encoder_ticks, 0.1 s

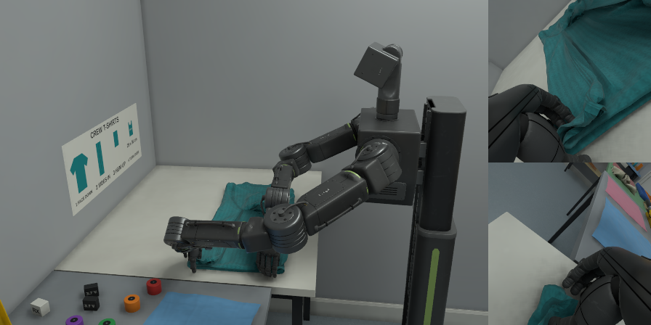R joints 67 -12 -93 81 63 -55 7, 340 262 14, 0 -6 -100, 4 100 -6, 35, tips 13 15 104, 18 63 106, 3 63 105, -10 63 102, -23 64 92. L joints 62 46 -66 58 115 -72 -83, 573 288 15, 1 -9 -100, -15 98 -9, 37, tips 12 -14 104, 18 -63 105, 4 -64 105, -10 -63 103, -23 -65 92. Torso joints 653. Base. Camera 105 1427 775, 25 -91 -34, -97 -25 -3
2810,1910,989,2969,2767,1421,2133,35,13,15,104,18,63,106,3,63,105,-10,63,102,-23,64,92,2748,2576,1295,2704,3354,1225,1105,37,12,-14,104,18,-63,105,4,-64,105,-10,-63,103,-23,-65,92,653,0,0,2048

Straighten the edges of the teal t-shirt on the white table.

2816,1905,987,2963,2778,1403,2130,27,13,19,104,18,57,106,3,58,105,-10,58,102,-23,58,92,2740,2573,1305,2698,3368,1225,1094,29,12,-18,104,18,-58,105,4,-59,105,-10,-57,103,-23,-60,92,653,0,0,2048
